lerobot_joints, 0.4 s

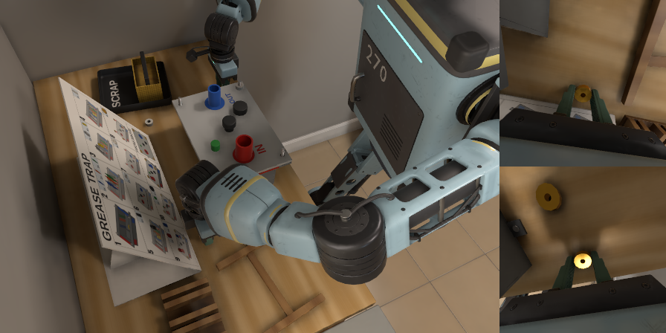R joints 79 67 -95 113 72 -70 -139, 367 -346 865, 0 0 -100, 15 -99 0, 32. L joints 93 19 -109 74 88 -67 66, 514 112 865, 0 0 -100, -16 99 0, 29. Torso joints 506. Base. Camera 559 524 1705, -19 -55 -81, -96 26 5
{"right_j1.pos": 78.6, "right_j2.pos": 66.8, "right_j3.pos": -95.4, "right_j4.pos": 112.7, "right_j5.pos": 71.6, "right_j6.pos": -70.3, "right_j7.pos": -139.2, "right_grip.pos": 29, "left_j1.pos": 92.6, "left_j2.pos": 18.7, "left_j3.pos": -109.2, "left_j4.pos": 74.1, "left_j5.pos": 88.5, "left_j6.pos": -67.3, "left_j7.pos": 66.2, "left_grip.pos": 26, "t1.pos": 505.6, "forward.pos": 0.0, "left.pos": 0.0, "turn_left.pos": 0.0}

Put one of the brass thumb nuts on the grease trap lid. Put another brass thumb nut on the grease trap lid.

{"right_j1.pos": 79.1, "right_j2.pos": 67.1, "right_j3.pos": -95.0, "right_j4.pos": 113.3, "right_j5.pos": 72.0, "right_j6.pos": -71.0, "right_j7.pos": -139.2, "right_grip.pos": 20, "left_j1.pos": 93.1, "left_j2.pos": 19.0, "left_j3.pos": -108.9, "left_j4.pos": 74.8, "left_j5.pos": 88.6, "left_j6.pos": -67.8, "left_j7.pos": 66.4, "left_grip.pos": 20, "t1.pos": 505.6, "forward.pos": -0.1, "left.pos": -0.2, "turn_left.pos": 0.0}
